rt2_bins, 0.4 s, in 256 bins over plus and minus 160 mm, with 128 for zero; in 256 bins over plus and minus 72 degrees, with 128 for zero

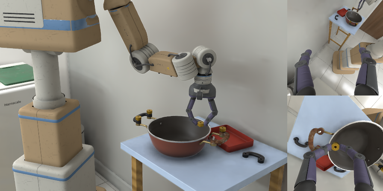R 17 -612 945, 0 0 -100, -2 100 0, 17, tips 0 -17 146, 0 17 146. L 361 97 1158, -10 -74 -66, -98 -5 19, 126, tips 0 75 146, 0 -74 147. Base. Camera -1151 -808 1459, 89 31 -33, 33 -94 -1

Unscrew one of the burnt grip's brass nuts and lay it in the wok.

0 145 158 105 127 128 99 250 128 128 128 128 128 128 128 128 128 128 128 128 0 128 128 128 128 128 128 128 128 128
